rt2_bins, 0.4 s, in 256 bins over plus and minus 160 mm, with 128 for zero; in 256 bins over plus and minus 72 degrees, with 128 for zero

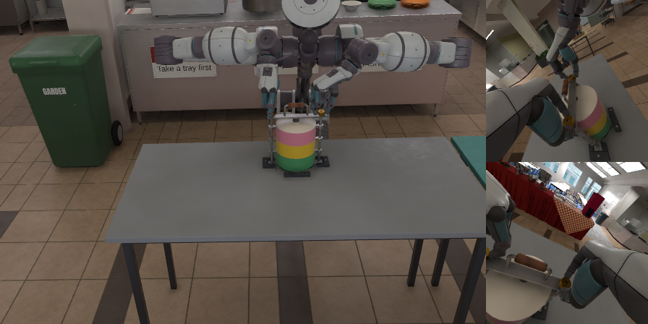R 653 -177 232, 7 1 -100, 98 -18 7, 11, tips 21 37 152, 24 81 154, 9 56 79. L 651 11 232, 4 -9 -99, -35 93 -10, 11, tips 22 -36 153, 23 -80 155, 9 -56 79. Camera 2251 -184 1001, -85 -6 -53, -4 100 -4

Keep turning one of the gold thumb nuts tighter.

0 128 129 128 129 131 68 255 128 128 128 128 128 128 128 128 128 129 127 128 128 128 66 255 127 131 129 128 126 129 128 128 128
